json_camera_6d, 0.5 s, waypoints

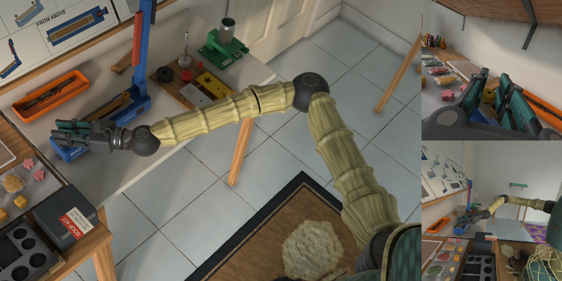R -409 -23 1291, -99 -10 6, 12 -79 59, 24. Base. Camera 1172, 10 -58 -81
{"arm": {"position": [-0.409, -0.023, 1.291], "rotation": [0.012, -0.598, -0.802, 0.122, -0.795, 0.595], "gripper": 0.024}, "base": [0.000, 0.000, 0.000]}

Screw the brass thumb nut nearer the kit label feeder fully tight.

{"arm": {"position": [-0.410, -0.022, 1.289], "rotation": [0.023, -0.620, -0.784, 0.454, -0.692, 0.561], "gripper": 0.000}, "base": [0.000, 0.000, 0.000]}
